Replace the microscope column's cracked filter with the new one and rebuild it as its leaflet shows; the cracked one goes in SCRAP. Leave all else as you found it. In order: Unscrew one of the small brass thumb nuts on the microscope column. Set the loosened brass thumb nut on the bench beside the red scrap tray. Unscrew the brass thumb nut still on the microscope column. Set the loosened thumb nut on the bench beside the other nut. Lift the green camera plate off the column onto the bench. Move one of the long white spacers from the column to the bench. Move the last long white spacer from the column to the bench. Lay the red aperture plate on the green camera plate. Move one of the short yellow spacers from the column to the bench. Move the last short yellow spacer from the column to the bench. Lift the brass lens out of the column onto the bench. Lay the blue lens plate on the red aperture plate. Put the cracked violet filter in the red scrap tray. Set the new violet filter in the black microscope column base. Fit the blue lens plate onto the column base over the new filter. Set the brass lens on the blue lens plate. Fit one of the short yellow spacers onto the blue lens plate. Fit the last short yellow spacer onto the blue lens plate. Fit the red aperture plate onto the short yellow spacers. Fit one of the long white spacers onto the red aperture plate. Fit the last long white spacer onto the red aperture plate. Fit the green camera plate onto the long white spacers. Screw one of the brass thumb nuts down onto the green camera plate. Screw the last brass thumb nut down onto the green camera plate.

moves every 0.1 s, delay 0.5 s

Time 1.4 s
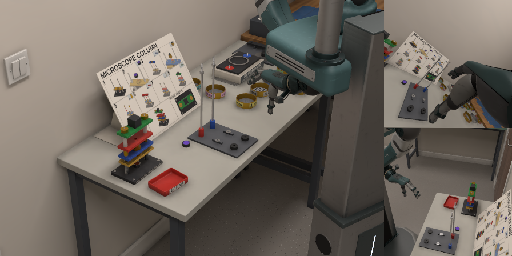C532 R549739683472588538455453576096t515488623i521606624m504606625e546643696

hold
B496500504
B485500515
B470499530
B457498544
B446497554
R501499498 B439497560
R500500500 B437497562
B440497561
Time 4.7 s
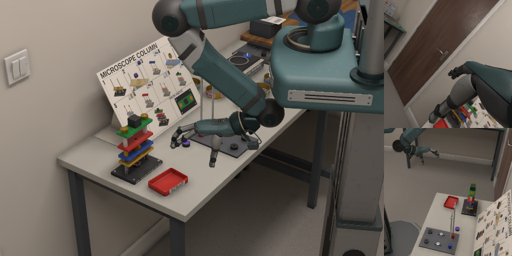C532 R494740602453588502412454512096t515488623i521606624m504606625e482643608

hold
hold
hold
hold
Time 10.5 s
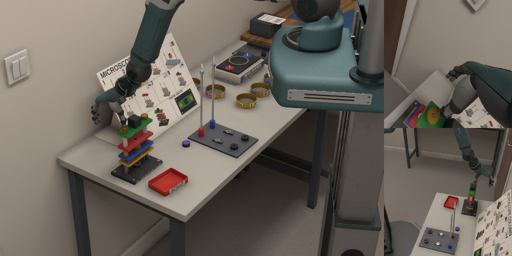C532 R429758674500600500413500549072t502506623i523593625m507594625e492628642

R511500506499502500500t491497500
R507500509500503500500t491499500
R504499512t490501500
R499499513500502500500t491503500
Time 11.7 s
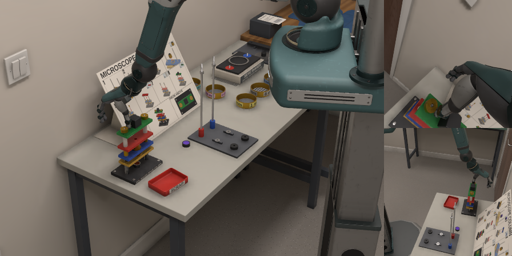C532 R432759676500600500415500552077t508501624i523593625m507594625e493627644

R507501489t515493501
R512501492t511489500
R514501495t507486499
R514501501t501487498
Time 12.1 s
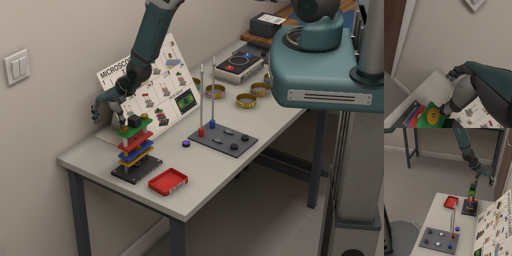C532 R429758674500600500413500549070t505508624i523593625m507594625e492628642

R512501505500502500500t496489498
R508500509500502500500t495494499
R504499511500502500500t494498499
R500499512500502500500t495503500
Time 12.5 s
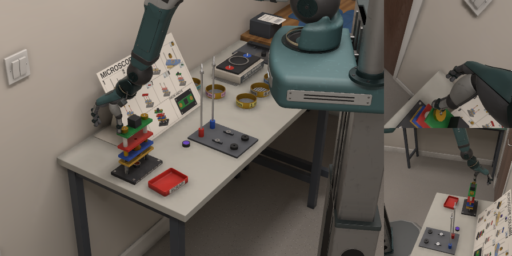C532 R432758670500600500413500549074t524505625i523593625m507594625e492626641

R496500511t495506501
R491500508t496508501
R488499504t499508501
R487499499500499500500t501509501
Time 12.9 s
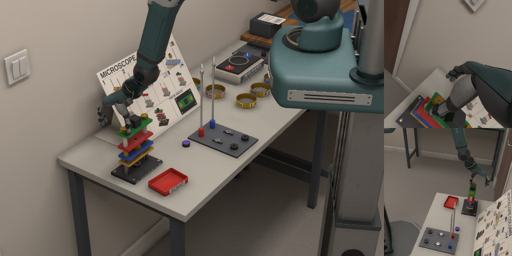C532 R436758673500600500414500551085t519493623i523593625m507594625e493625643

R488500495500498500500t505508502
R492500491500498500500t508506502
R496501488500498500500t512504502
R501501487t516500501
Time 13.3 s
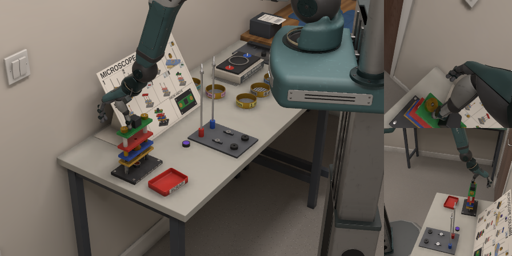C532 R433758676500600500415500552082t510496623i523593625m507594625e493627644

R507502488t516494500
R511502492t510491499
R513501496t504489499
R513500501500501500500t500489499
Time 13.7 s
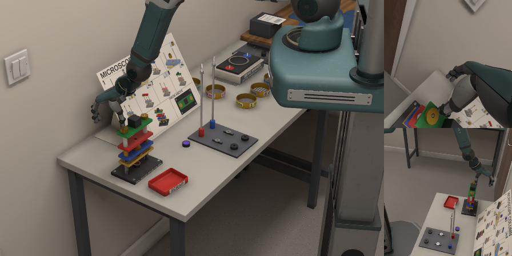C532 R429758674500600501413500549070t506509624i523593625m507594625e492627642

R512500504500502500500t495490499
R509500508500502500500t493492499
R505500511500502500500t491495500
R499500512500502500500t492499500
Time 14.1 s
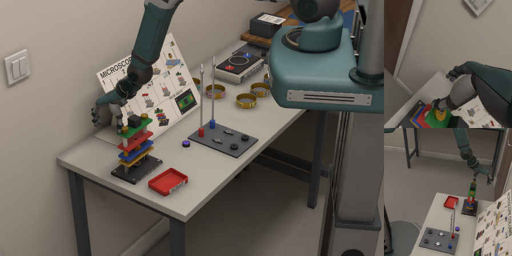C532 R432758670500600500413500549072t525506625i523593625m507594625e492626641

R495500510t493502500
R496500506t496505501
Rt498507501
Rt501507501
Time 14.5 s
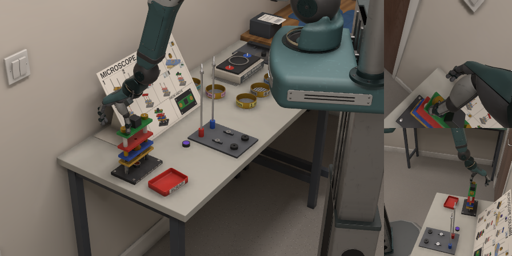C532 R436758674500600500414500552085t518494624i523593625m507594625e493625643

Rt502506501
Rt503505501
R495500501t504505501
R491501502
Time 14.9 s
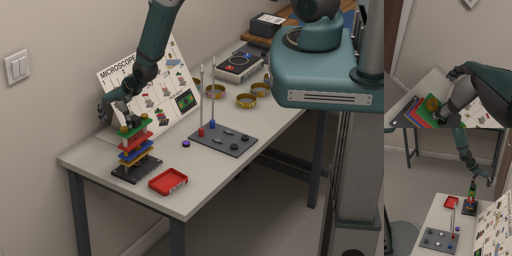C532 R435758676500600500415500552083t512496624i523593625m507594625e494626644

R488500499500499500500t506505501
R488500495500498500500t508506501
R492500491500498500500t510504501
R496501488t514502501
R503502487499499500500t515497501
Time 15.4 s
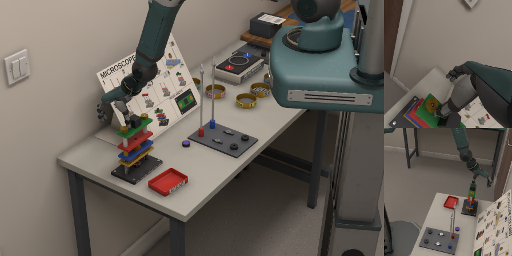C532 R433758676500600500415500552080t510498624i523593625m507594625e493627644

R507502489t511493500
R511501493t506491499
R513500497t501491499
R511500501500501500500t496495499
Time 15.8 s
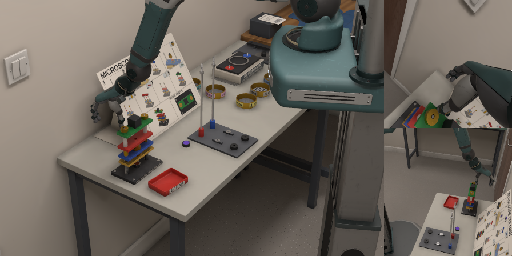C532 R429758674500600500413500549070t512509625i523593625m507594625e492627642

R510500505500502500500t493497500
R507500509500502500500t492499500
R504500512500502500500t492500500
R499500512500502500500t493503500
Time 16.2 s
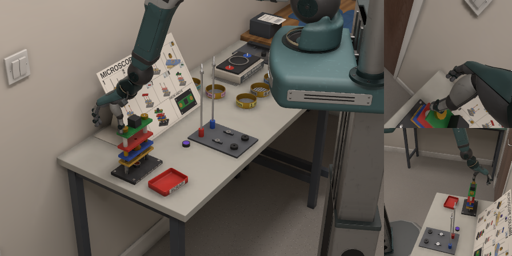C532 R433758670500600500413500549077t524501625i523593625m507594625e492626641

R495499511t494505500
R491499508t497506501
R489500504t500506501
R488500499500499500500t503506501
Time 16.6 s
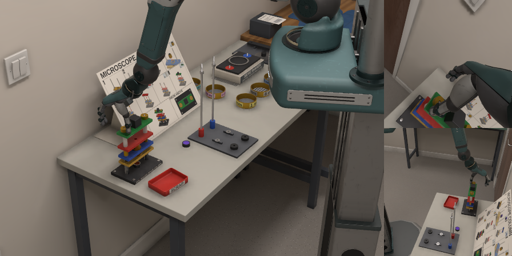C532 R436758673500600500414500551083t518495624i523593625m507594625e493625643

R490500495500498500500t505505501
R492500491500498500500t508504501
R496501488500498500500t511503501
R501501487t516500501
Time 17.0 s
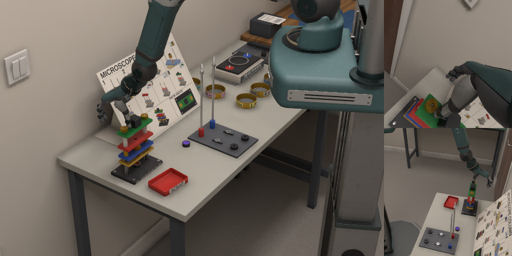C532 R433758676500600500414500552080t508499624i523593625m507594625e493627644

R507502488499500500500t517494501
R512502491t512491500
R514501496t506488500
R514500501500501500500t501488499
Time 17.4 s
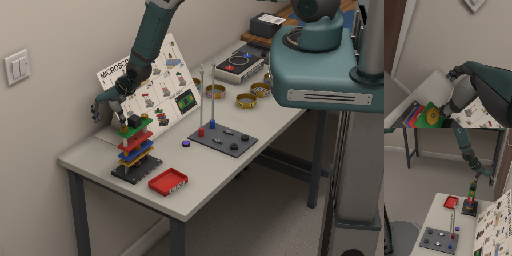C532 R429758674500600501413500549071t505508624i523593625m507594625e492627642

R511500505500502500500t497491499
R508501509500502500500t495495499
R504500512500502500500t494498500
R500500512500502500500t494502500
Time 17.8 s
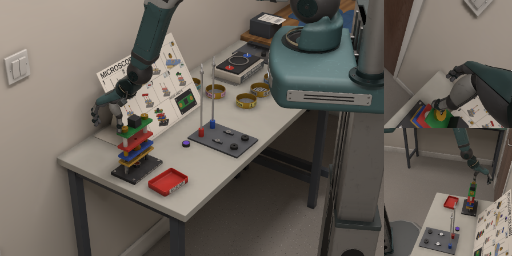C532 R432758670500600500413500549074t524504625i523593625m507594625e492625641

R495499511t494505501
R492500507t496507501
R488499504t497508501
R487500499500499500500t500510501
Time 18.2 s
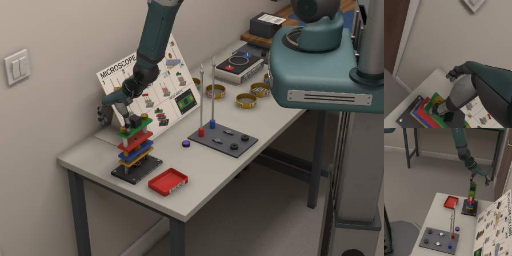C532 R436758673500600500414500551085t521494624i523593625m507594625e493625643

R488500495500498500500t504510502
R491500491500498500500t508509502
R496500488t512506502
R501501488500499500500t516502501
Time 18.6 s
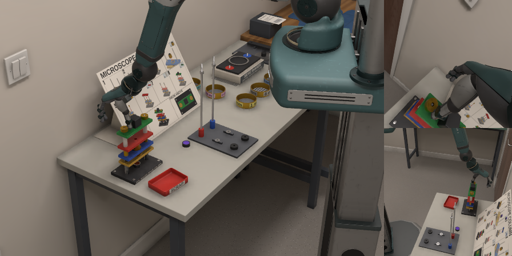C532 R434758676500600500415500552085t510494623i523593625m507594625e493627644

R507502488t517496501
R511502492t511492500
R513501496t506489499
R513500501500502500500t500488499
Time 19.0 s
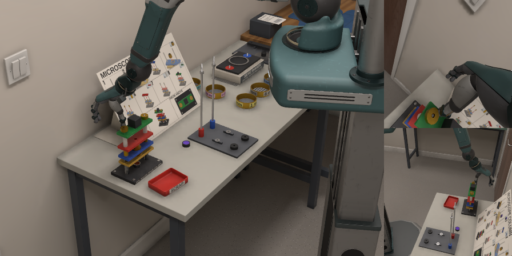C532 R429757674500600500413500549070t505508624i523593625m507594625e492627642

R512501504500502500500t496488499
R509501508500502500500t493490499
R505500511500502500500t492495499
R500500512500502500500t493499500
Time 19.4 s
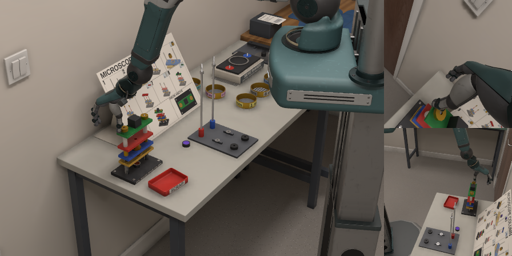C532 R432758670500600500413500549070t525508625i523593625m507594625e492625641

R495500510t494502500
R491500507t496504500
R489499504t498506501
R489500499500499500500t501506501
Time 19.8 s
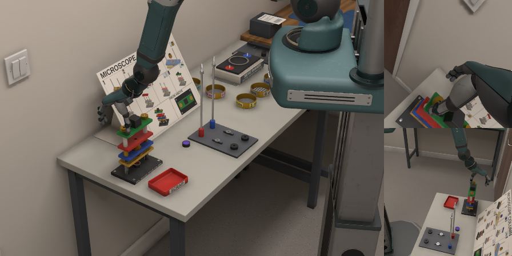C532 R436758673500600500414500551084t520494624i523593625m507594625e493625643

R490500494500498500500t505505501
R492501490500498500500t508504501
R496501488t511501501
R503502487499499500500t512496501
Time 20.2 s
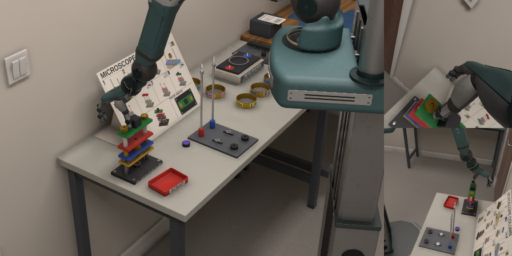C532 R432758677500600500414500552082t509497623i523593625m507594625e493626644

R507501489500499500500t507493500
R507501493t502491500
Rt498492499
Rt496494499
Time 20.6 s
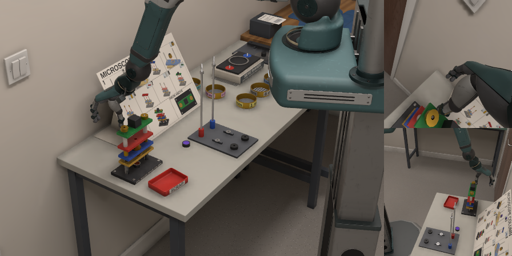C532 R429758674500600500413500549071t513507625i523593625m507594625e492627642

Rt494496499
Rt493498499
R504500498t494510500i500491500m500491500
R514500494t494514500i500488500m500488500
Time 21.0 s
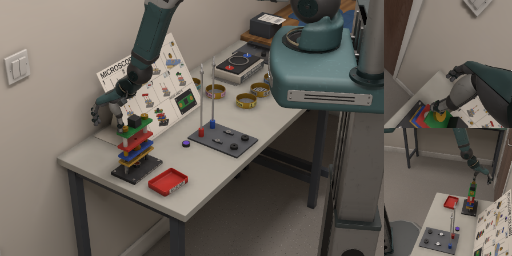C532 R431758671500600500413500549078t522500625i523593625m507594625e492626641

R524500491500500500500t494501500i500489500m500488500
R529500493500501500500t495512500i500496500m500496499
R526500495500502500500t499534495i499487499m499487497
R515499498t504555483i498476495m499478493
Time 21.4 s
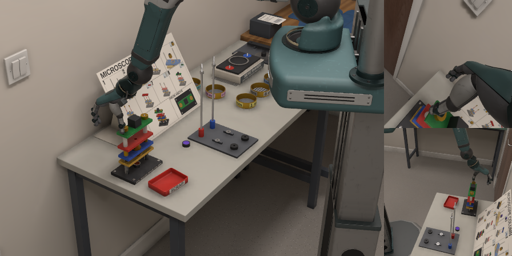C532 R431758670500600500413500549077t521499624i523591625m507592625e492626641

R506500499t499497500i501501500m500501501
Rt498479503
Rt498473504i502513502m501514504
Rt499488501i500505500m500505501
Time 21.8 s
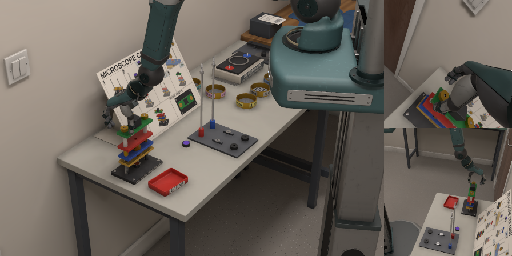C532 R441758668499600500414499550047t516517624i523579625m506579624e493622642

Rt500506500i500497500m500498500
Rm500495500
Ri500495500m500495500
Rt500505500i500495500m500495500
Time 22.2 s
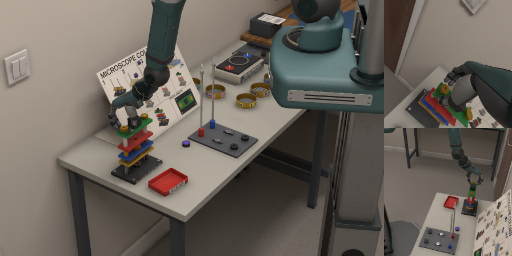C532 R443758668500600500414500551053t515512625i524580626m506580626e493621642

Rt500504500i500495500m500495500
Rt500504500i500495500m500495500
Rt500505500i500495500m500495500
Rt500505500i500495500m500495500
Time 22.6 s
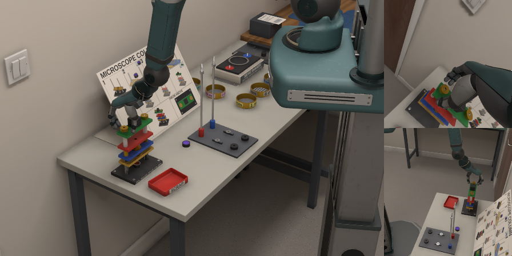C532 R443758667500600500414500551041t515520625i524576625m506576626e493621642

Rt500505500i500495500m500495500
Rt500505500i500494500m500494500
Rt500505500i500494500m500494500
Rt500505500i500494500m500494500
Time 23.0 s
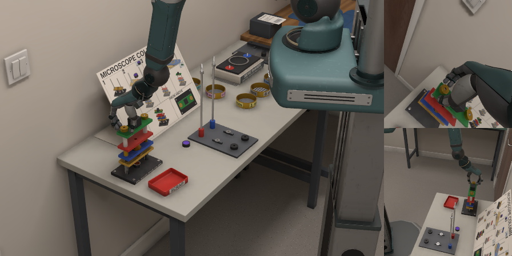C532 R443758667500600500414500551030t515525625i524569626m506570626e493621642

Rt500500499i500500499m500494500
Rt500505499i499497499m500498499
Rt501510497i499495498m500497498
Rt501512497i499494499
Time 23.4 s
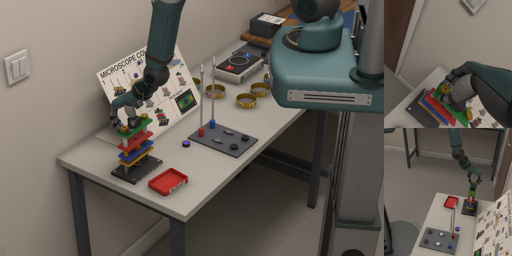C532 R443758667500600500414500551019t515530625i524564626m506564626e493621642

Rt501509497
R500492500m500496498
R500481500t501508498
R504469499
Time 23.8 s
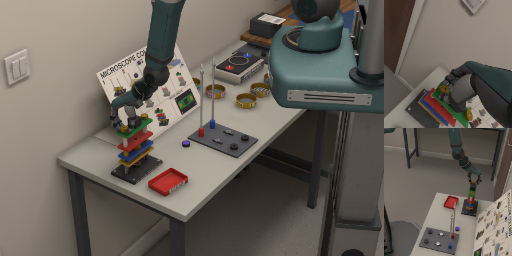C532 R443758667500600500414500551017t515531625i524564626m506562626e493621642

R512462498500501500500
R523474498500502500500
R535495497500503499500t501510497i499494498
R541518496500504499500t501511497
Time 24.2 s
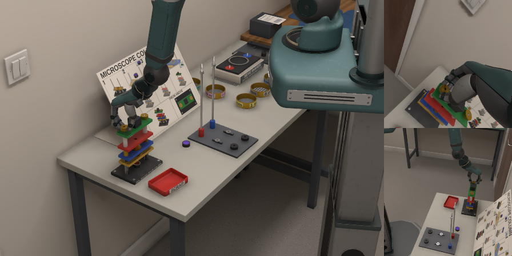C532 R443754667500600500414500551017t515531624i524564626m507562625e493618642

R542531497500505500500t502512497i499493498m499495498
R541539497500505500500t502512497
R540540496500505499500
R539541496500505499500
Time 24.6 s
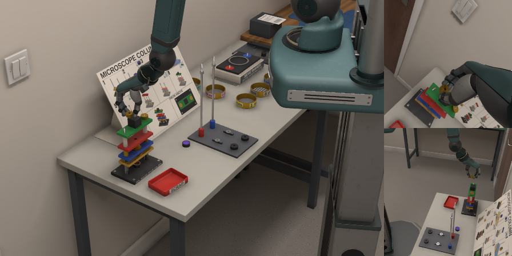C532 R454746666500600500415500553017t515531624i524563626m507562625e496607643

R539541497500505500500
R539542497500505500500
R539541497500506500500
R539541497500506500500
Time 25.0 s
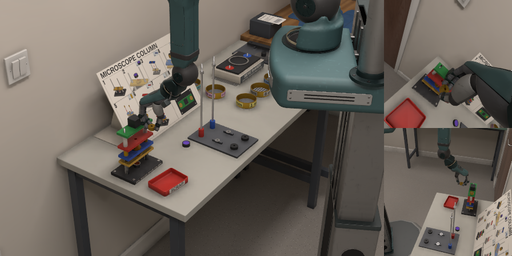C532 R468759664500600500419500558016t515531624i524563626m506561625e497618649

R540541497501506500500
R538542497501506500500
R535541497500507500500
R525534499500505500500
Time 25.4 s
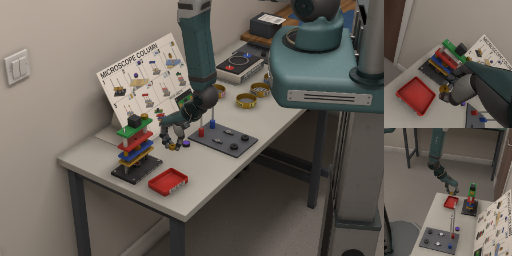C532 R484776663500600500423500564016t515531624i524563626m506561625e501636654

R513526500
R504515501
R501506500
hold
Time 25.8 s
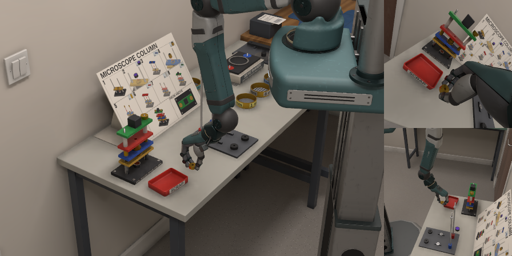C532 R499794661500600500430500571016t515531624i524563626m506561625e509655657

hold
Rt501511497m500496499
R500499501t500505499i499497499m500498499
R500498501t500499500i500501500m500501500
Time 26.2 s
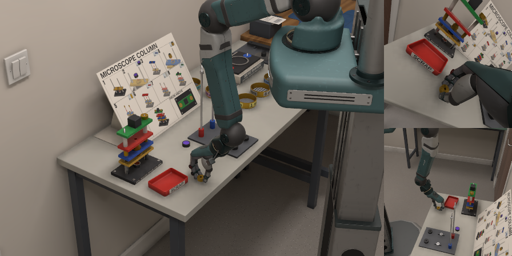C532 R503801661500600500431500572016t515531624i524563626m506561625e512662657

R500496500t500497500i500503500m500503500
R500487500t500496500i500505500m500505500
R499476500t500487500i500512500m500513500
R498463501t500477500i500522500m500523500
R495452503t500475500i500524500m500526500
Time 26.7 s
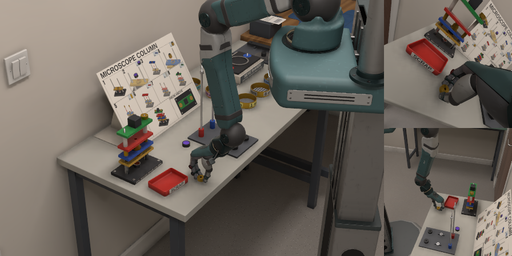C532 R503801661500600500431500572017t515531624i524564626m506562625e512662657

R491447505
R487447507500499500500
R481449511500498499500
R476453515500498499500
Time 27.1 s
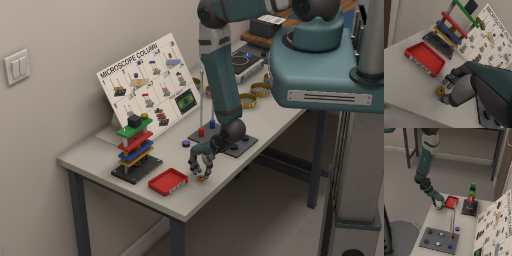C532 R503794661500600500431500572035t515522625i524573626m506571625e510654659

R470457518500498500500
R466462520500498500500
R461468523500497500500m501500500
R458474525
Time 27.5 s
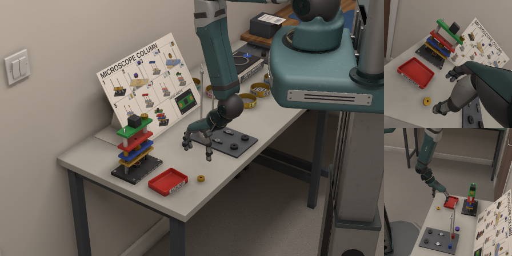C532 R499772664500600500430499572077t515501625i524593626m506593625e506631660

R456480526500498500500
R454484528500498500500
R453489529500498500500
R454495527500498500500
